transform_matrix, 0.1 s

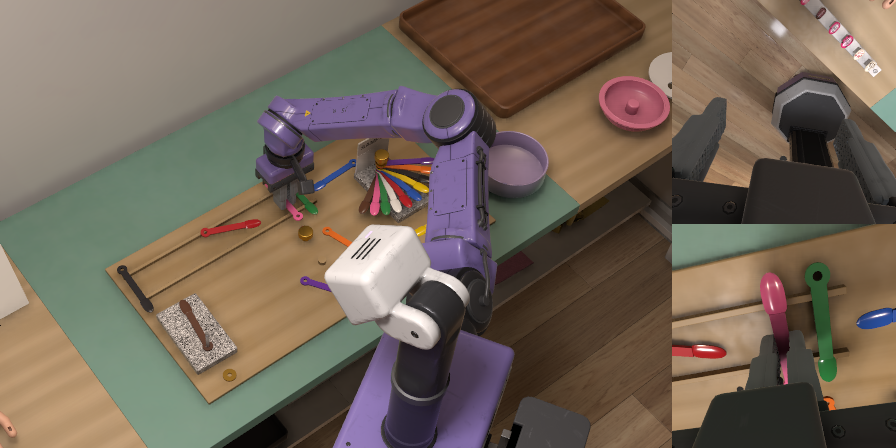R 451 -547 34, 0 0 -100, -52 -85 0, 11. L 520 266 326, 0 0 -100, 0 -100 0, 94. Base. Camera -49 624 1655, 19 -57 -80, -93 -37 4
right matrix: 0.853 -0.522 0.000 0.451 -0.522 -0.853 -0.004 -0.547 0.002 0.003 -1.000 0.034; gripper: 0.011
left matrix: 1.000 0.000 0.000 0.520 0.000 -1.000 0.000 0.266 0.000 0.000 -1.000 0.326; gripper: 0.094
base: 0.000 0.000 0.000

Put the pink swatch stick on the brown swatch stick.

right matrix: 0.843 -0.537 0.000 0.455 -0.537 -0.843 -0.004 -0.504 0.002 0.003 -1.000 0.048; gripper: 0.000
left matrix: 1.000 0.000 0.000 0.520 0.000 -1.000 0.000 0.266 0.000 0.000 -1.000 0.325
